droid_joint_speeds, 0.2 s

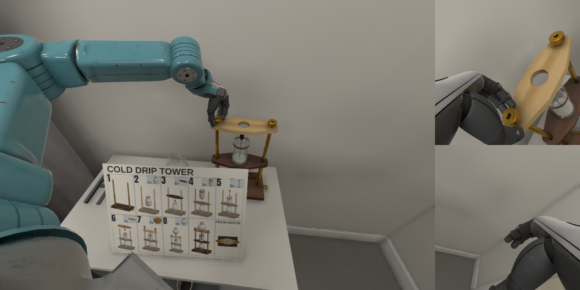R joints 103 60 -77 63 83 -70 3, 611 -490 397, 0 0 -100, 100 -1 0, 86, tips 15 -4 124, 24 97 126, 6 97 125. L joints 119 63 -108 112 69 -66 59, 531 301 338, -1 0 -100, -100 -7 1, 30, tips 15 -24 124, 24 -69 125, 6 -69 125. Torso joints 310. Base. Head 33 42. Camera 137 46 653, 62 40 -67, 54 -84 0

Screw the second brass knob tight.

[0.00, 0.01, 0.00, 0.02, 0.00, 0.00, 0.01, 0.10, 0.000, 0.000, 0.000, 0.000, 0.000, 0.000, 0.000, 0.000, 0.000, -0.05, -0.59, 0.01, -0.05, -0.30, -1.30, 2.26, 0.69, 0.000, 0.000, 0.000, 0.000, 0.000, 0.000, 0.000, 0.000, 0.000, 0.001, 0.000, 0.000, 0.00, 0.00, 0.00]
